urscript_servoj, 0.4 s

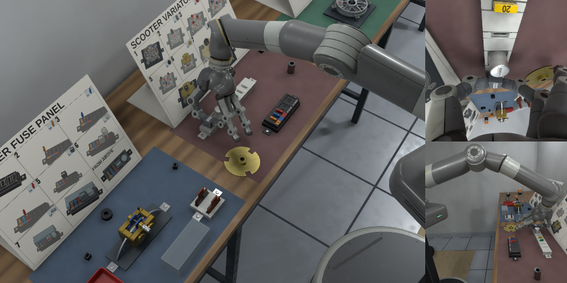R joints -39 66 -29 61 29 91 131, 629 402 29, -31 36 -88, -90 -42 14, 19, tips 0 -24 157, 30 118 162, 0 19 158, -30 113 166. Torso joints 772. Camera -199 908 1253, 50 -31 -81, -52 -85 0
servoj([-0.6872, 1.1482, -0.5046, 1.0659, 0.5030, 1.5862, 2.2792])
rq_move(223)
set_thumb([0.000, -0.024, 0.157])
set_index([0.030, 0.118, 0.162])
set_middle([0.000, 0.019, 0.158])
set_ring([-0.030, 0.113, 0.166])
set_torso([0.772])

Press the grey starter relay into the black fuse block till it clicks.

servoj([-0.6903, 1.0886, -0.5130, 1.1123, 0.4739, 1.6114, 2.2640])
rq_move(248)
set_thumb([0.000, 0.000, 0.143])
set_index([0.030, 0.105, 0.171])
set_middle([0.000, -0.016, 0.135])
set_ring([-0.030, 0.108, 0.170])
